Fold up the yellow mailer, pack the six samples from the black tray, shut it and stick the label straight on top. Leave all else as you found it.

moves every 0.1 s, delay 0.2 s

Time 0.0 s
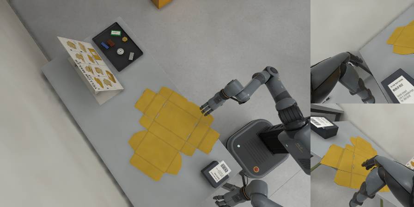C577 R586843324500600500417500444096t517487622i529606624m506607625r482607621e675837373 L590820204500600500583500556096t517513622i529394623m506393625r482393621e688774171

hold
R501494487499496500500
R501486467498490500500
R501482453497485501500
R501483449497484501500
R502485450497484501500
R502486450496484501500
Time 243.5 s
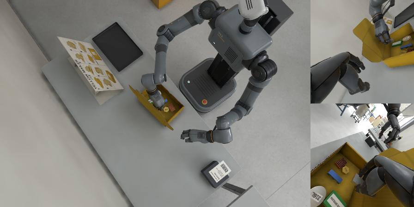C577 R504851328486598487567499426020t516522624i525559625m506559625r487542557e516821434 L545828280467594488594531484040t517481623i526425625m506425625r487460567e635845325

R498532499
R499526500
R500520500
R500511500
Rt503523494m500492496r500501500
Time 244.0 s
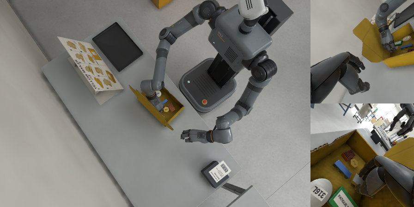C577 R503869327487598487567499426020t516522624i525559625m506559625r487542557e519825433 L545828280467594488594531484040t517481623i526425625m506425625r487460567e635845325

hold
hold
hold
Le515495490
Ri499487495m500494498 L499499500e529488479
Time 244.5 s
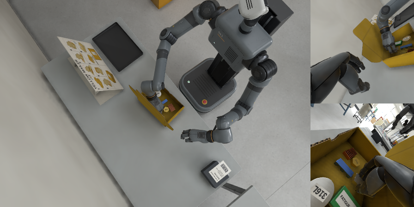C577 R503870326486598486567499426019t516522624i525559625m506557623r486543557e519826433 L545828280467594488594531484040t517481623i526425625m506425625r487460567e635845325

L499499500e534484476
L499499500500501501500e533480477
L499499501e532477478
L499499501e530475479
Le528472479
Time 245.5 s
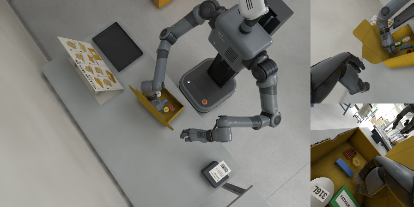C577 R503870326486598486567499426019t516522624i525559625m506557623r486543557e519826433 L545828280468594488594530484040t517481623i526425625m506425625r487460567e665818302

Le513465490
Le507477494
hold
hold
Rt503521495i499488496m500496499 L499494498505495504500
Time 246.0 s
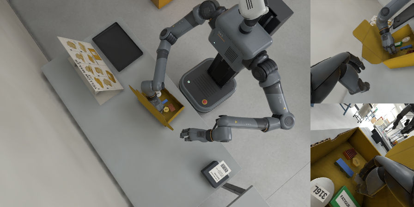C577 R503870326486598486567499426019t516522624i525559625m506557624r486543557e519826433 L545828280468594488594530484040t517481623i526425625m506425625r487460567e670804298

Rt501510498i500495498m500498499 L498489497509489506500
Rt500499500i500501500m500501500 L498487497511487507500
Rt500499500 L497488497511487507500
R500503501t500499500i500501500m500502500 L497489497511487508500
Rt500499500i500502500m500503501 L497490497511486508500
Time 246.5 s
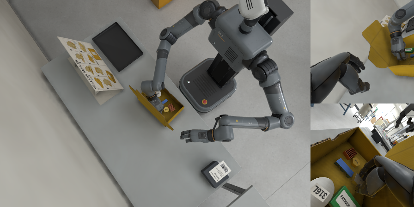C577 R503870326486598486567499426022t516520624i525560625m506557623r486543557e519826433 L544823279460592496591540506040t517481623i526425625m506425625r487460567e671808300

Rt500497500i500504500m500505501 L497490496511486507500
R500499501t500493499i501516499m500516501r500498504 L496491496511487507500
R502482503t501493500i502519499m500517501r500498506 L496492497511487507500
R505464505t501498500m500511500r500498507 L496493497511487507500
R506454505t500503500i500503500m500503500r500499505 L497494497511486507500
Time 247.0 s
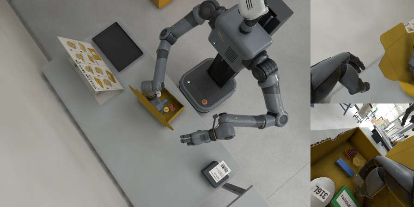C577 R503867327486598487567499426043t516514623i526574624m506572624r487541560e519825433 L541818277449586503580547538040t517481623i526425625m506425625r487460567e668819305

R506456507500501499500t500505500i500497501r500500504 L497495497511486507500
R504466513498505496500t500504500 L496496496511486508500
R502480520497510493500 L495498496511487507500
R500487525496513491500 L495499497511487507500
R498489527495515490500 L496500498511486507500e484519515
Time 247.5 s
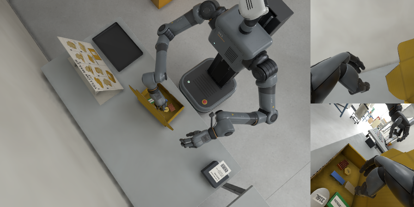C577 R505848333490598485561494421041t517518624i526576625m506575624r487540566e516824441 L539815275437577505560545566040t517481623i526425625m506425625r487460567e661832312

R497491526494516489500 L496502498510486507500
R496491525494515489500 L496503497510487507500
R494491524495515490500 L496505496511487507500
R492491523495515490500 L496507497511486507500
R491492522495515490500 L496508498511486507500
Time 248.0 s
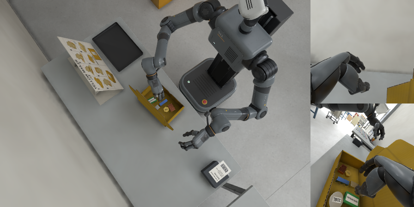C577 R504842347503597475533476409041t517518624i526575625m506575624r487540567e522831459 L536816274426567502535535587040t517481623i526425625m506425625r487460567e651842321

R490492522494515490500 L496509498511486507500
R490492520494515490500 L496511497511487507500
R489492519495515490500e518510516 L496513497511487507500e483510521
R487492518495515490500 L497515498511486507500e484509522
R486492517494515489500 L497517499511486507500e485508522
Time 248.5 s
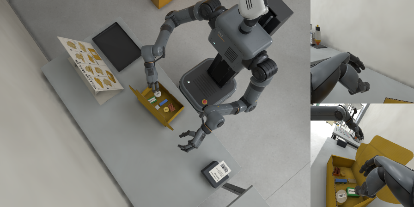C577 R498837358512592463500462407041t517518624i526575625m506575624r487540567e531836471 L533820272418557496507518598040t517481623i526425625m506425625r487460567e641849334

R485493516494516490500 L497518499510487507500e492504515
R484493515495515490500 L497518499510488506500e499501505
R484493514495515490500 L498512499506492504500e501500500
R483494513494515490500
R482494511494515490500
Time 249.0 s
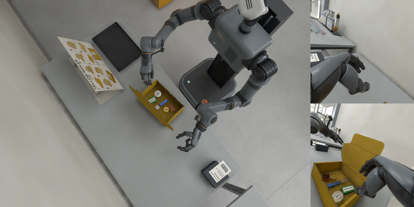C577 R490833366517584449466457417041t517518624i526575625m506575624r487540567e539840476 L532828272414550486484500599040t517481623i526425625m506425625r487460567e637851340

R481494510494516490500
R481494509495516490500
R481495507495515490500 L500500500
R480496506494515491500
R480496505494516491500
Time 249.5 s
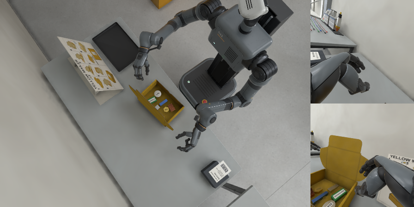C577 R480830371516575436436458436041t517518624i526575625m506575624r487540567e545844475 L531828272414550485483500599040t517481623i526425625m506425625r487460567e637851340

R480496503495516490500
R479496502495515490500
R478498500494515490500 L500500500501500500500
R478498499494516490500
R479498497495516491500
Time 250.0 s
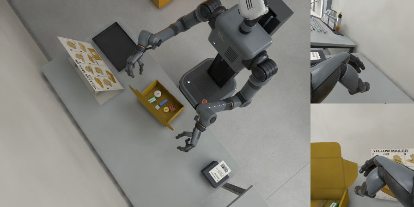C577 R468828373509565424413468462041t517518624i526575625m506575624r487540567e548847467 L531828272414550486483500599040t517481623i526425625m506425625r487460567e637851340

R479498495495516491500
R479499493494516490500
R479501491494516490500e499501474
R479502490495515490500e495498479
R479501488495515491500e492496482
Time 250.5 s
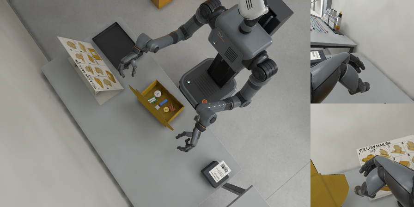C577 R456827369496556417402483493041t517518624i526575625m506575624r487540567e549850452 L531828272414550486483499599040t517481623i526425625m506425625r487460567e637851340

R478501486494516490500e488494484
R480503486495515491500e487494487
R488502491497509495500e492496492
Re497498497
R500499500500501500500
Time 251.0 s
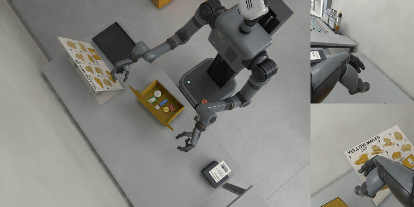C577 R445828363484550415402500518041t517518624i526575625m506575624r487540567e543847445 L531829272414550486483499599040t517481623i526425625m506425625r487460567e637851340

hold
hold
R503500492 L495500506
R506500484e497499497 L489500512
R507500482e494497502 L487500514e496499498
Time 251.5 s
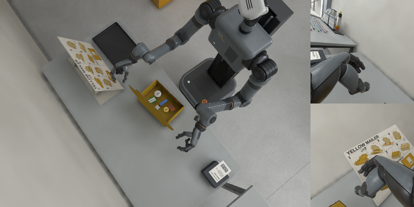C577 R446828362484550415402500519041t517518624i526575625m506575624r487540567e543847444 L531828273414550486483499599040t517481623i526425625m506425625r487460567e636851340

R506500485e496498500 L489500513e498498496
R507499488 L491499510e498498496
R509500491 L493500510e499499496
R514500501 L501500514e506501502
R521500508 L509500521e511504509
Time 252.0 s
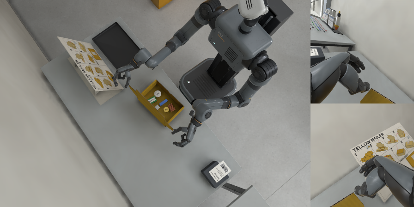C577 R449828354483550415402500519040t517519624i526575625m506575624r487540567e543846443 L525828279414550486483499599040t517481623i526425625m506425625r487460567e635851339

R527500509e514508516 L510500527t499504500
R529500505t500493501e513507516 L507500528t500508501
R529500499t501490501e512505513 L501500529t500511502e506502507
R528501495500499499500t501490501e512505508 L496501527t500511501e503501504
R526502491500498500500t501492500e512504502 L492502524500501500500t500509501e498501505
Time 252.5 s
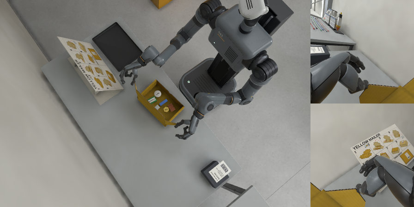C577 R462827359483550415402500519037t516522624i526575625m506575624r487540567e549850450 L530828292414550486483500599037t517478623i526425625m506425625r487460567e640853344

R522502488500497500500t501494500e508503500 L489501521500503500500t500507500e496501505
R515501487500491500500e496499505 L488500515500510500500e500499496
R507500487500484500500e484494511 L487499507500516500500t500504500e506497487
R503500487500481500500t500498500 L487499503500519500500t501503500e509495481
R503500488500481500500 L488499503500519500500t501502500e509493479
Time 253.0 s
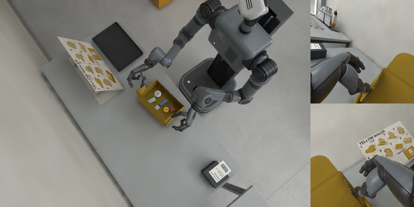C577 R472828353495550413400500505043t517516623i526575625m506575624r487540567e549850453 L524828301413550497497500600043t516484624i526425625m506425625r487460567e640852342

R502500489500481500500t500499500 L489499502500519500500e509491476
R501500489500480500500 L488498502500520500500t501501500
R500500489501481499500t501499501 L488499501500519500500
R500500489501481499500 L489500500500519500500t501500500
R500500489500481500500t501500500 L489499500500519500500
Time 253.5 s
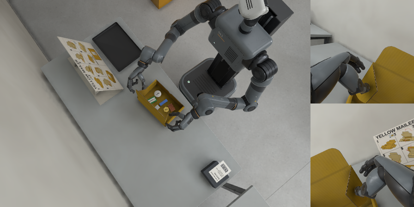C577 R474828346527550418405500469042t516517623i526575625m506575624r487540567e535841460 L518828304418550528533500595043t516484623i526425625m506425625r487460567e644847329

R500500489500481500500t501500500 L488499501500519500500t501500500
R501500489500482499500 L488500501500519500500t501499500
R501500489500483499500t501501500 L489500501500518501500
R501499493500489500500 L493499500500511501500
Lt501498501
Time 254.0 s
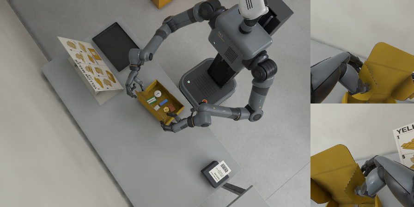C577 R475828341554550432421500438042t517517624i526575625m506575624r487540567e522831457 L512828305433549555564500577042t517483623i526425625m506425625r487460567e645836312

Rt500501500
Rt500501500
Lt501499500
Rt501502500i500498500m500499500 Lt501497500i500501500m500501500
R500501499t501505500i499494500m500495500 L499501501t500498499i500505500m500505500
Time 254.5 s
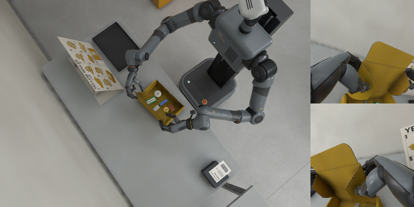C577 R475827340556550434424500435041t516518624i526575625m506575624r487540567e521830456 L512828305435549557566500575041t517482624i526425625m506425625r487460567e645834311

R501500498500499500500t500505500 L498500502m500505500
R501500497t500505500i499494500m500495500 L497500502500501500500i500505500m500505500
R501500497t500505500i499494500m500496500 L496500502t501494499i500502499m500502499
R501501497500499500500t501500500i500498500m500496501 L497500502500501500500t502483497i500506499m500506498r500500498
R501500497m500495500 L497500502500501500500t503474493i499510497m500510496r500500497
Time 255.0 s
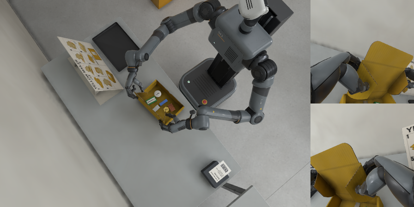C577 R475827340557550435424500435031t516521624i525568625m506569624r487540567e521830456 L511828305435549558567500574034t516480623i526429625m506430625r487460567e644834310

R501500497m500495500 L497500501500501500500i499511497m500510496r500500497
R501500497499499500500m500494500 L497499502500501500500t502484495i499513497m500512496r500500497
R502500497m500495500 L498499502t501491498m500510497r500500497
R501499497500499500500m500494500 L498499502500501500500t500492498i499510498m500510498r500500497
R501499498m500494500 L497499502t500491497i499508498r500500497
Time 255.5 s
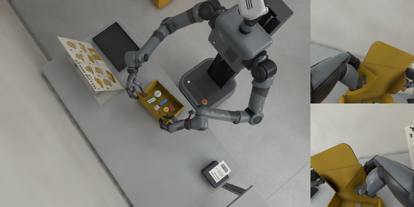C577 R476828338558550435426500433030t516518624i525568625m506561625r487540567e521830454 L510828306436549559568500573003t518460619i525440622m506441621r487460562e643834310

R501500498500499500500t501511498i500495498m500497498 L497499503500501500500t501489497m500507498r500500497
R502500497i500495499r500500498 L497500503499502500500t501488496i499508498m500507498r500499498
R502500497500499500500t502512498i500494499m500498498r500500497 L497500502t501487496m500508498r500499498
R501500498t502508499m500497499r500500497 L497500502500501500500t501487495i499510497m500509497r500499499
R501500498500499500500i500497499m500495498r500500497 L497500503t501485495m500509497r500499499
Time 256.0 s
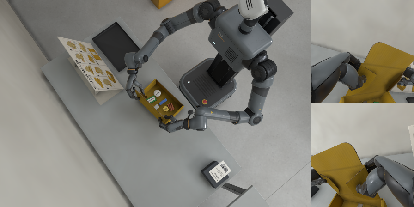C577 R477827337559550437427500431018t516525623i525562624m506558624r487540565e520830453 L509828306438550560570501572001t517460621i525442623m506443622r487459558e642833309

R501500497t502506499i500497499m500494498 L496500503500501500500m500509496r500499499
R501500497500499500500t501507499i500496499m500494498r500501498 L496500503
R501500498t501508499r500501498 L497501503500501500500t501483494i499510497m500510496r500499499
Rt501508499i500497500m500495499
Rt501508498i500497500m500494499
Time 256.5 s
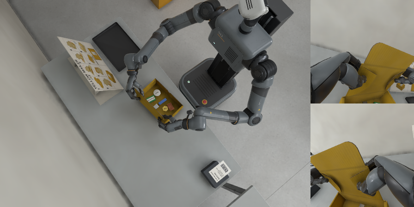C577 R477828336560550438428500430007t517532622i524557623m506553622r487541561e520829452 L507828307438550561571501571001t517460621i524443623m506443623r487458557e641832308

Rt501510498i500496500m500493498r500500499 L499501502
R501500499t502511497i500495499m500492497
Rt502514496i500495498m500490496
Rt502515495i500494498m500489495r500500499
Rt502517495
Rt503518494i499494498m500489495r500501499
hold
Rt503520493i499493497m500488494r500501499
hold
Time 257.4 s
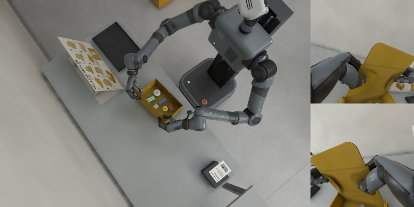C577 R477827336560550438428499430004t516532623i524553623m506552624r486543558e520829452 L508828307438550561571501571001t517461622i524443624m506444623r486457556e641832308

Rt503519493r500500499
Rt501509498i500497499m500495498
Rt500499500i500501500m500501500r500500501
Rt500499500r500500501
Rt500499500i500502500m500502500
Rt500498500i500502500m500502500
Rt500497500i500504500m500504500
Rt501492500i501510501m500513500r500499504
Rt502492500i501510501r500498506
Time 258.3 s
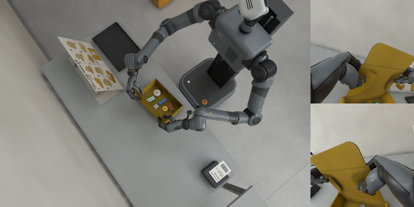C577 R478827335560550438428500430011t515528623i524556623m506555624r487543558e520829452 L508828307438550561571501570001t517460622i524443624m506444623r486457556e641832308

Rt502494500i501508501r500498504
Rm500503500r500498505
Rr500499505
Rt501501500i500501500 L499501502
Rt501502500r500501504 Lt500484493i499511495
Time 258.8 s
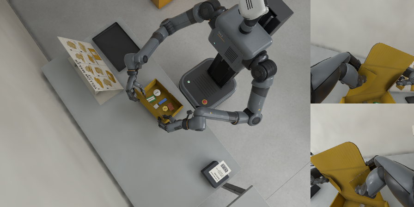C577 R477827336560550438428500430033t517518623i525567624m506568624r487539564e520829452 L507828307438550561571501570001t517460622i524443624m506444623r486457556e641832308

Rt501503500r500501504
Rt501504500r500501504
Rt501505500r500501504
Rt500505500
Rt500505500
hold
